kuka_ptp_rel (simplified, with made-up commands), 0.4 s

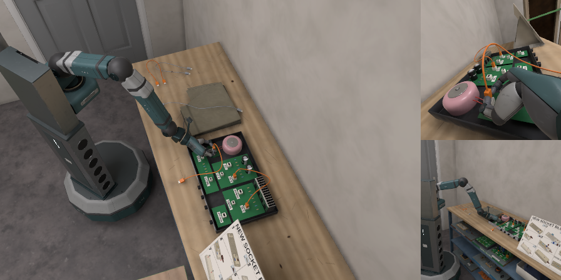R joints 81 66 89 -40 70, 208 -704 31, 66 -54 -52, -64 -77 -1, 3, tips 22 33 106, 18 59 109, 6 45 63. Torso joints 649. Base. Camera -528 -1149 1410, 47 30 -83, 54 -84 0

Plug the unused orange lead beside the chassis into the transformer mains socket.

PTP_REL {A1 -0.04, A2 -0.11, A3 0.23, A4 -0.08, A5 0.26}
GRIP(0.0)
